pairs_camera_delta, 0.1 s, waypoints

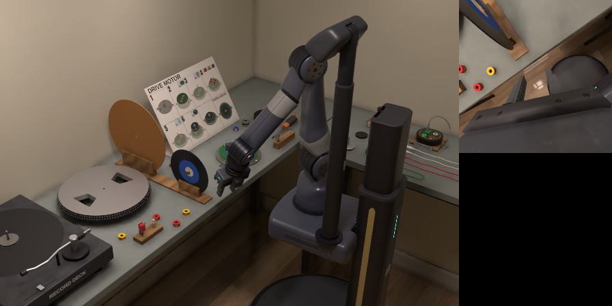R -12 128 2090, -23 60 77, 83 -30 48, 43. Base. Camera 1261, 0 -86 -51

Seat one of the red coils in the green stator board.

position x=-86 y=+30 z=-51 rotation rx=+3.2 ry=-19.5 rz=-7.6 | base forward=-1 left=+0 turn_left=+0.0
